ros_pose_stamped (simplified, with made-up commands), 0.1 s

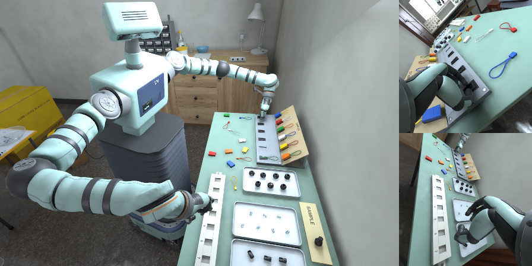R 502 -360 163, 1 0 -100, 50 87 1, 15, tips 14 20 91, 14 59 91, 5 36 62. L 530 394 17, -11 -1 -99, -21 98 1, 5, tips 15 -25 91, 15 -49 92, 5 -36 57. Base. Camera 659 -618 688, -37 69 -62, 90 42 -6
right_pose: {position: {x: 0.5024, y: -0.3603, z: 0.1626}, orientation: {x: 0.258, y: 0.966, z: 0.002, w: 0.002}}
right_gripper: {position: 0.0149}
right_thumb: {thumb_x: 0.0139, thumb_y: 0.0200, thumb_z: 0.0909}
right_index: {index_x: 0.0144, index_y: 0.0585, index_z: 0.0913}
right_middle: {middle_x: 0.0050, middle_y: 0.0365, middle_z: 0.0621}
left_pose: {position: {x: 0.5300, y: 0.3941, z: 0.0166}, orientation: {x: 0.107, y: -0.993, z: 0.000, w: 0.054}}
left_gripper: {position: 0.0047}
left_thumb: {thumb_x: 0.0148, thumb_y: -0.0254, thumb_z: 0.0906}
left_index: {index_x: 0.0151, index_y: -0.0491, index_z: 0.0922}
left_middle: {middle_x: 0.0049, middle_y: -0.0362, middle_z: 0.0571}
base: {forward: 0.0000, left: 0.0000, turn_left: 0.000}

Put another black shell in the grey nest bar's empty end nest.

right_pose: {position: {x: 0.5027, y: -0.3604, z: 0.1623}, orientation: {x: 0.258, y: 0.966, z: 0.002, w: 0.002}}
right_gripper: {position: 0.0151}
right_thumb: {thumb_x: 0.0139, thumb_y: 0.0194, thumb_z: 0.0909}
right_middle: {middle_x: 0.0050, middle_y: 0.0365, middle_z: 0.0622}
left_pose: {position: {x: 0.5303, y: 0.3940, z: 0.0165}, orientation: {x: 0.107, y: -0.993, z: 0.000, w: 0.054}}
left_gripper: {position: 0.0087}
left_thumb: {thumb_x: 0.0148, thumb_y: -0.0224, thumb_z: 0.0905}
left_index: {index_x: 0.0151, index_y: -0.0521, index_z: 0.0922}
left_middle: {middle_x: 0.0049, middle_y: -0.0363, middle_z: 0.0571}
base: {forward: 0.0001, left: 0.0002, turn_left: 0.000}
